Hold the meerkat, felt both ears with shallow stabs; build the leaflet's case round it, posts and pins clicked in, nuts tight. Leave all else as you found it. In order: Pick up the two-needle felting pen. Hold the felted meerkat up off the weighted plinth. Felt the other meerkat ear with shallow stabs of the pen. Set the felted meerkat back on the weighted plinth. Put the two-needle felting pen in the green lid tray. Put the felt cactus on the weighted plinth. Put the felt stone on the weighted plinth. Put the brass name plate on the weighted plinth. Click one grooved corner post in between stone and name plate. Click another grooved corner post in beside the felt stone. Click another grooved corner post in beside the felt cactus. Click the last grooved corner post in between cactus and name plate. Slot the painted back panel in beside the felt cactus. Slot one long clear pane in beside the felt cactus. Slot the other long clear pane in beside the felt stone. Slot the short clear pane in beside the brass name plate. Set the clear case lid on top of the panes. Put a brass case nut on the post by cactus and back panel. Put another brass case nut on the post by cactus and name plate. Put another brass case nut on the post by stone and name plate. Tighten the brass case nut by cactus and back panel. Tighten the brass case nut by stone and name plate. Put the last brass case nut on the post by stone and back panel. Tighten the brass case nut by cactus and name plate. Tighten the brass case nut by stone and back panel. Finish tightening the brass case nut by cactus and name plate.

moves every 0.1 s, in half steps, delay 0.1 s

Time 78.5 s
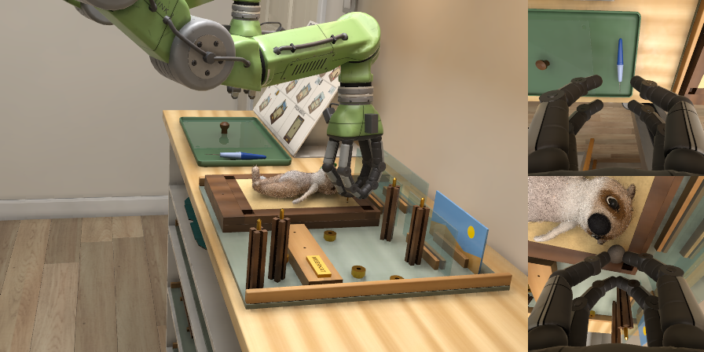C520 R545599502509598485587500549013t519487646i518515646m482505645r482495645e476538468 L491576582499600499524500403034t518525647i518475647m482475646r482525647e426528544

R499510498
R499508498
R499508498
R499510498
R497510499
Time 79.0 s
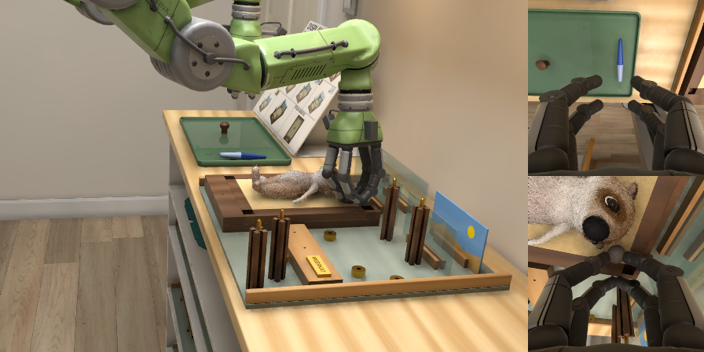C520 R545602502509598485587500549013t519486646i518515646m482505645r482495645e476539468 L491576582499600499524500403034t518525647i518475647m482475646r482525647e426528544

R496514498
R497518499
R496520498
R500500500500500500500
hold
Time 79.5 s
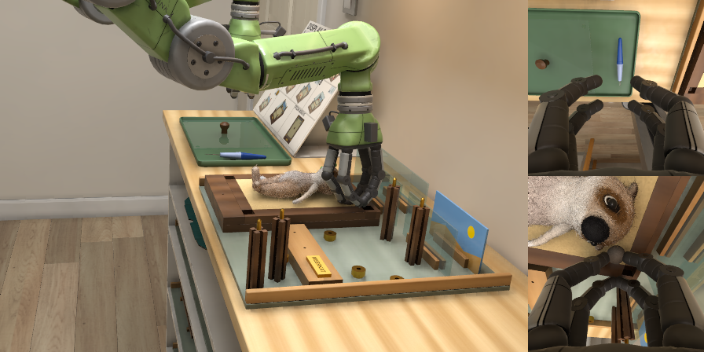C520 R545602502509599486587499549013t518486646i518515646m482505645r482495645e476538468 L491575581500600500524500403034t518525647i518475647m482475646r482525647e426528544

hold
R497500499
hold
hold
R497500499498500501500t500523488i500468482m500469479r500531479
Rt500510496i500486494m500486493r500514493
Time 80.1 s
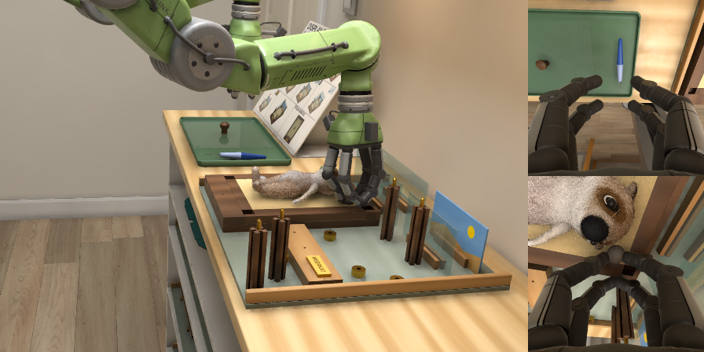C520 R546602502509599485587499549013t518486646i518515646m482505645r482495645e476539467 L491576582499600500524500403034t518525647i518475647m482475646r482525647e426528544

R497498499t500499500i500500501m500500501r500500501
R496494498t500499500i500501500m500501500r500499500
R496482498t500499500i500501500m500501500r500499500
R496470498t500498500i500501499m500501499r500499499
R491470487502494499500t500495500i500504500m500505499r500495499
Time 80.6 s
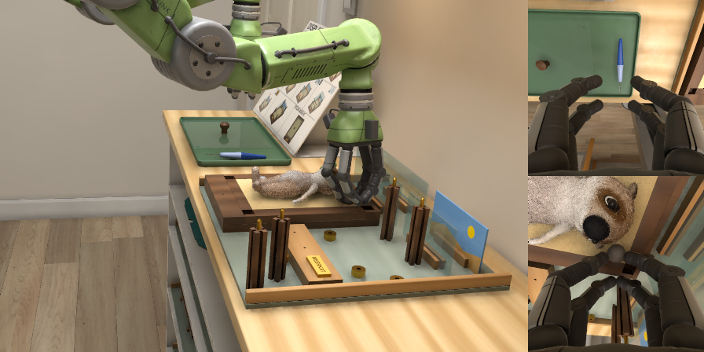C520 R545601502508598485587500549017t518484646i518517646m482507647r482493646e476538468 L491576582499600499524500403034t518525647i518475647m482475646r482525647e426528544

R482478474502484499500t500491500i500509500m500516500r500485500
R472484452501466497500t500494501i500507501r500485501
R464484437501448497500i500503501
R460484428502436499500m500505500
R459482426500426500500t500501500i500499500r500498500
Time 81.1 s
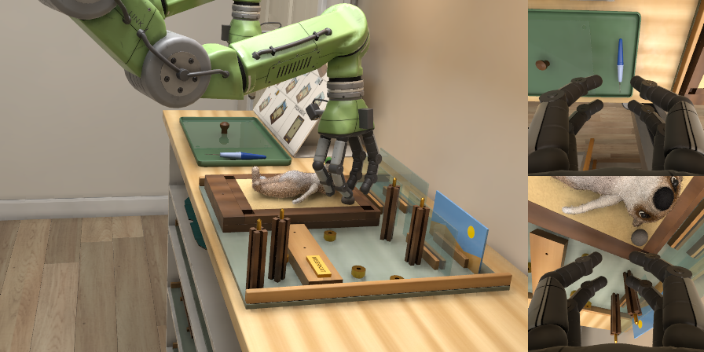C520 R540595493514598489572498569033t518475647i518525647m482522646r482478647e466544459 L491576582499600499524500403034t518525647i518475647m482475646r482525647e426528544

R461480429497422499500
R465480434497422499500r500499500
R467478438497422502500
R465476439495422503500
R464474440493422505500
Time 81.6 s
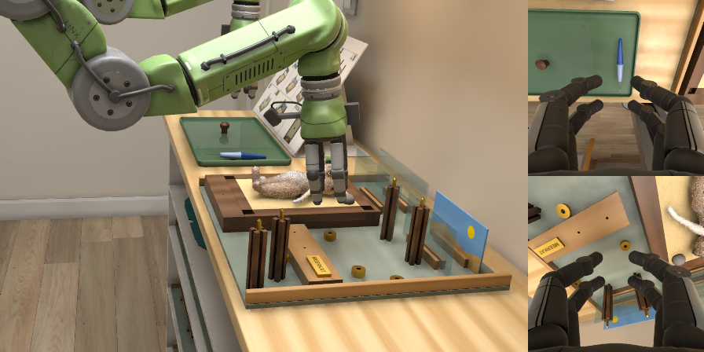C520 R530589475518598501508498600032t518476647i518524647m482524646r482476647e450548446 L491576582499600499524500403034t518525647i518475647m482475646r482525647e426528544

R463474438495422506500
R460470435493422507500
R459466433493426507500
R460466438494438509500
R462470448496450508500
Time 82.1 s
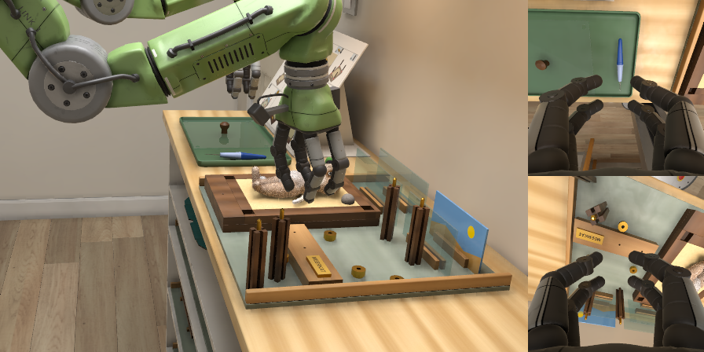C520 R520581457511599507440501580032t518476647i518524647m482524646r482476647e442544440 L491576582499600499524500403034t518525647i518475647m482475646r482525647e426528544

R474486465498470504500
R486502480497486502500
R493506493
hold
R499500498500500500500
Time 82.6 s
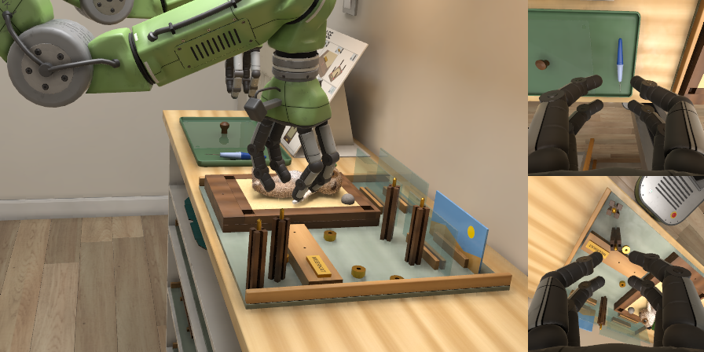C520 R514578449505600506421500562032t518476647i518524647m482524646r482476647e438540440 L491576582499600499524500403034t518525647i518475647m482475646r482525647e426528544

hold
R497502499t500502500i500498500m500498500r500502500
R498518501t500504499i500495499m500496499r500505499
R501536502502498499500t500501500i500499500m500499500r500502500
R501548502
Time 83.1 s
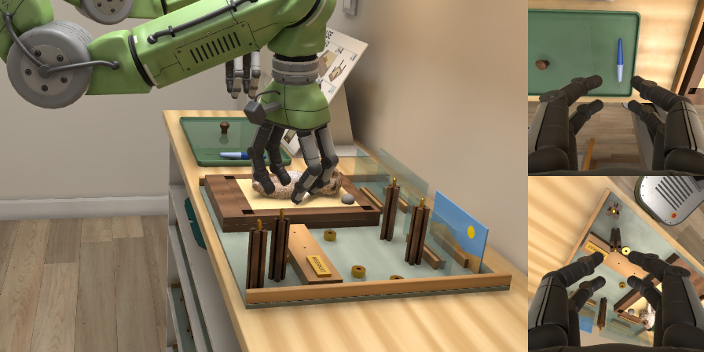C520 R514581449505600506421500561026t518479646i518521646m482522646r482479646e437542439 L491576582499600500524500403034t518525647i518475647m482475646r482525647e426528544

R500552500t500499500i500501500
R497546499r500499500
R497534499
R497518499
hold
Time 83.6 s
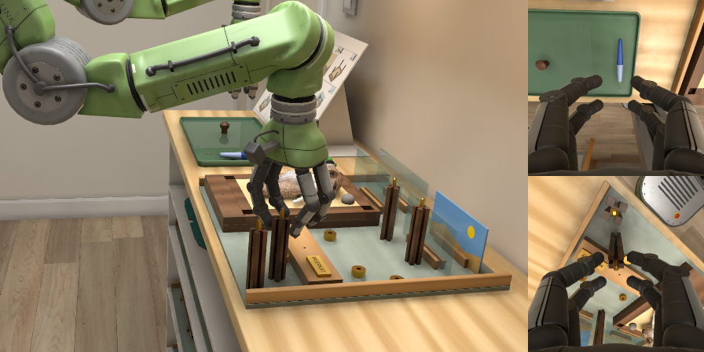C520 R514592450505600507421500561028t518478647i518522646m482522646r482478647e436546439 L491576582499600500524500403034t518525647i518475647m482475646r482525647e426528544

hold
Rt500503500i500498500m500498500r500503500
Rt500505500i500495500m500496500r500505500
R499500498t500505500
Rt500505500i500495500m500496500r500505500
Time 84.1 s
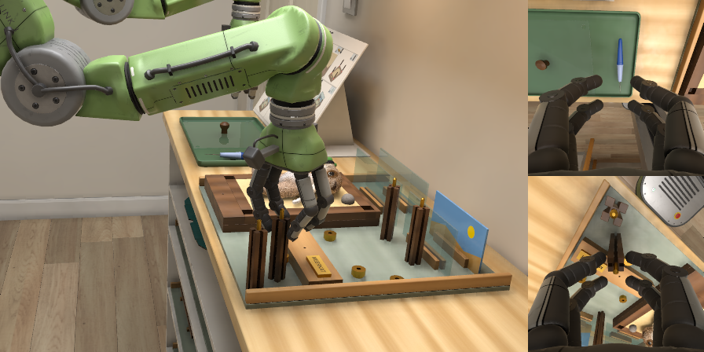C520 R514593450505600507421500561021t518482647i518519646m482520646r482481647e436546439 L491576582499600500524500403034t518525647i518475647m482475646r482525647e426528544

Rt500505500i500495500m500496500r500505500
Rt500505500i500495500m500496500r500505500
Rt500499500i500501500m500496500r500505500
Ri500500499m500496500r500505500
Rt500499499m500496500r500505500
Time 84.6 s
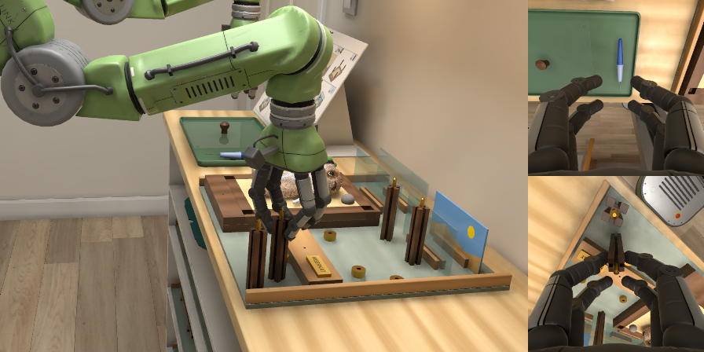C520 R514593449505600507421500561016t518484647i518517647m482514646r482488647e436546439 L491576582499600500524500403034t518525647i518475647m482475646r482525647e426528544

Rm500496501r500505500
Rm500496500r500505500
Rm500495500r500504500
Rm500494500
Rm500499499
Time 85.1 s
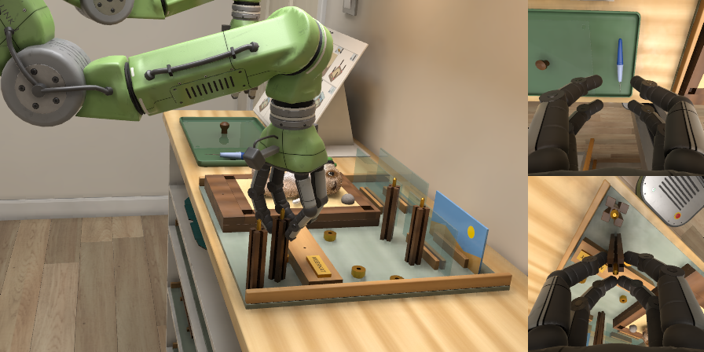C520 R514593449505600507421500561017t518484646i518517646m482509647r482494647e436546439 L491576582499600500524500403034t518525647i518475647m482475646r482525647e426528544

Rt500514494i500479491m500480489r500521488
Rt500528485i500462477m500463473r500538471
R497498499t500535477i500453465m500454460r500546457
R497494499m500455461r500545459
R498490501t500533479
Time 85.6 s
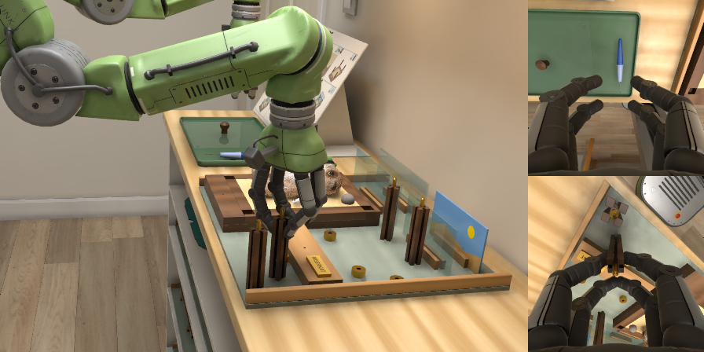C520 R514593449505600507421500561010t518487645i518514645m482506645r482497645e436546439 L491576582499600500524500403034t518525647i518475647m482475646r482525647e426528544

R495488511m500456462
R491490523
R488492540
R485496552
R482500558
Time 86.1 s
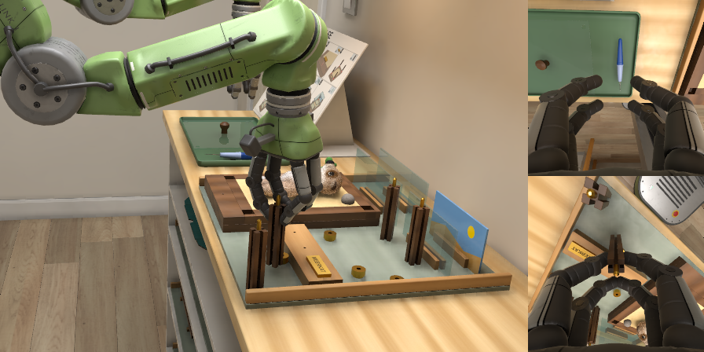C520 R512591458506600507421500561010t518487645i518514645m482506645r482497645e435546439 L491576582499600500524500403034t518525647i518475647m482475646r482525647e426528544

R483502557
R487506545
R491508530
R495506513
R497504502
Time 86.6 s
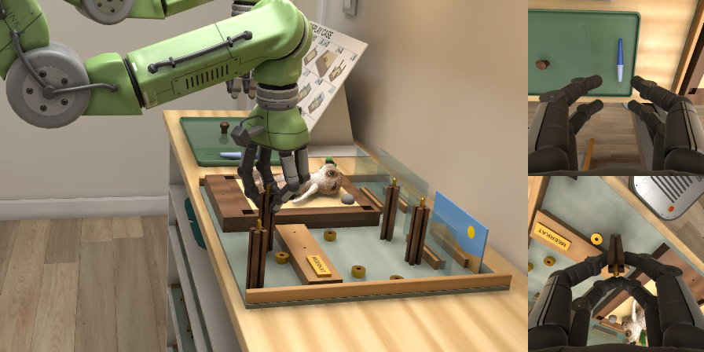C520 R509592468505600507421500561010t518487645i518514645m482506645r482497645e435547439 L491576582499600500524500403034t518525647i518475647m482475646r482525647e426528544

R497504499
hold
R499500498
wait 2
Rt500525486i500463477m500464474r500537472
R499498498t500509496i500486494m500486493r500514493
R497496499t500499500i500500501m500500501r500500501
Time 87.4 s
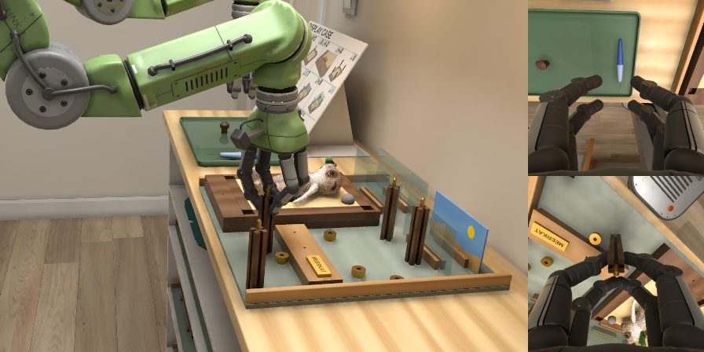C520 R509593468505600507421500561011t518487645i518514645m482506645r482497645e435547439 L491576582499600499524500403034t518525647i518475647m482475646r482525647e426528544

R497492499t500499500i500501500m500501500r500499500
R499480498t500499499i500501499m500501499r500499499
R499466498t500499500i500501499m500501499r500499499
R497460499t500495500i500505500m500506500r500494499
R498458501t500491501i500508501m500512501r500486500
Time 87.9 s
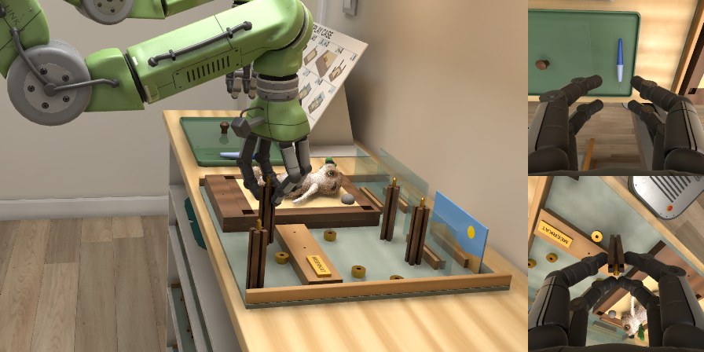C520 R509586468506600507421500561019t518483645i518518645m482510646r482493646e436545440 L491576582499600499524500403034t518525647i518475647m482475646r482525647e426528544

R501466497i500506501m500512501r500486501
R505474489t500497501i500502501
R516482474t500502501
R526490463i500499500r500498500
R523502467t500501500
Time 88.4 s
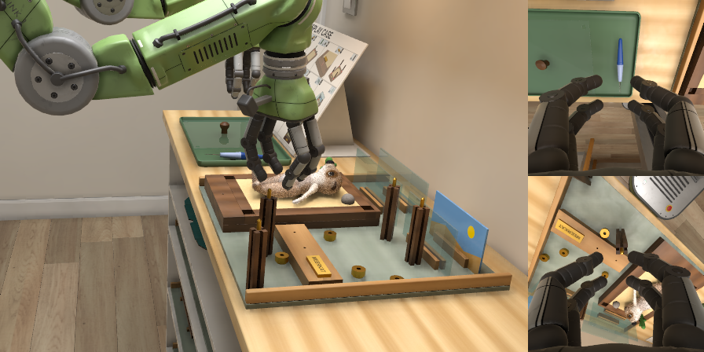C520 R512580465505600507421500561029t518477647i518523647m482521647r482479647e438543440 L491576582499600499524500403034t518525647i518475647m482475646r482525647e426528544

R516510477r500499500
R507510488
hold
hold
hold
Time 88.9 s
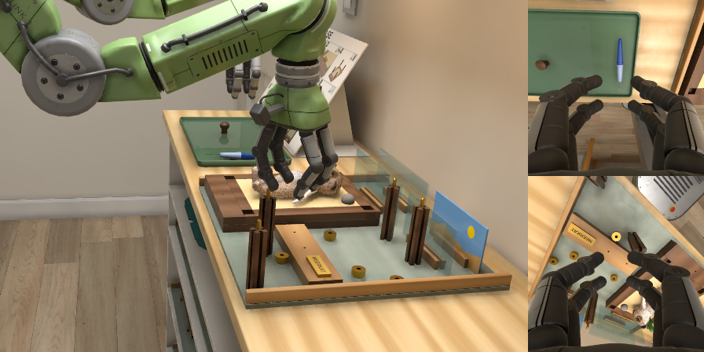C520 R515582461505600507421500561029t518478646i518522646m482522647r482478647e440543440 L491576582499600500524500403034t518525647i518475647m482475646r482525647e426528544

hold
Rt500499500i500501500m500501500r500499500
Rt500490503i500510503m500511503r500490503
Rt500475505i500528505m500528505r500472505
Rt500461502i500542501m500542501r500457501
Rt500464498i500540497m500540497r500459497
